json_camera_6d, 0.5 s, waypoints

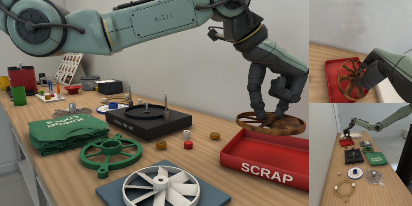R 263 19 501, 4 97 25, 100 -6 7, 11, tips 20 34 149, 21 75 151, 8 54 76, -13 51 67. Base. Camera 269, -2 -97 -24
{"arm": {"position": [0.263, 0.019, 0.501], "rotation": [-0.084, -0.244, 0.966, 0.996, -0.057, 0.072], "gripper": 0.011, "thumb": [0.020, 0.034, 0.149], "index": [0.021, 0.075, 0.151], "middle": [0.008, 0.054, 0.076], "ring": [-0.013, 0.051, 0.067]}, "base": [0.000, 0.000, 0.000]}

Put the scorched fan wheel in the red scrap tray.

{"arm": {"position": [0.263, 0.062, 0.513], "rotation": [-0.078, -0.238, 0.968, 0.996, -0.066, 0.064], "gripper": 0.000, "thumb": [0.020, 0.044, 0.146], "index": [0.023, 0.063, 0.147], "middle": [0.008, 0.054, 0.076], "ring": [-0.013, 0.051, 0.067]}, "base": [0.000, 0.000, 0.000]}
